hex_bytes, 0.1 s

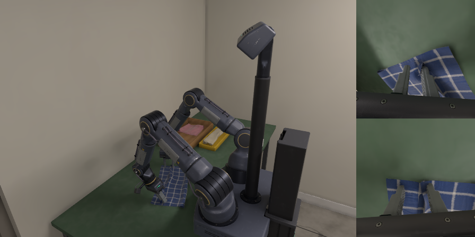R -91 907 1325, -4 100 1, 100 4 -4, 38. L -110 900 1009, 43 90 -5, -61 33 72, 19. Base. Camera 922, -1 40 92, 100 4 0

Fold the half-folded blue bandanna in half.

8047DD7F6800800800A7583781B7EE800800800D29800800800
